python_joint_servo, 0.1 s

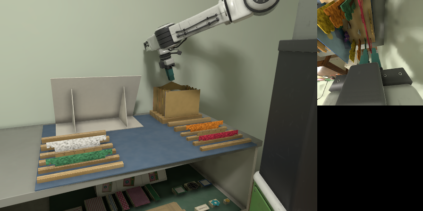R joints -68 68 81 59 -85 -81 -104, 854 278 232, 15 -29 -94, 89 45 1, 12. Torso joints 593. Base. Camera -505 316 427, 96 2 -26, 3 -100 3
arm.servo_j([-1.193, 1.188, 1.412, 1.025, -1.486, -1.410, -1.811])
arm.gripper.move(0.012)
torso.move(0.593)
base.move(0.000, 0.000, 0.000)

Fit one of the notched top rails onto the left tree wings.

arm.servo_j([-1.223, 1.247, 1.403, 1.090, -1.519, -1.471, -1.859])
